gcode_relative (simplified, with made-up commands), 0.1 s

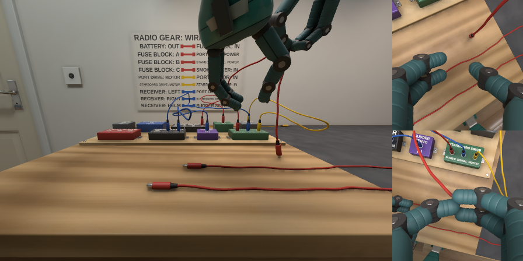R 483 -183 225, 40 13 -91, 27 -96 -2, 0, tips 0 -6 129, 12 3 130, -12 4 130. L 422 -91 134, 35 -41 -84, -54 -82 18, 26, tips 0 22 146, 12 -21 146, -12 -21 147. Base. Head 0 13. Camera 190 0 125, 98 0 -22, 0 -100 0

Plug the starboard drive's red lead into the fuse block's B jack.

T1 G91 G1 X-0.7 Y4.8 Z-1.4
T2 G91 G1 X-1.1 Y-7.1 Z-13.5 A-0.9 B-0.4 C-0.5 S26.1
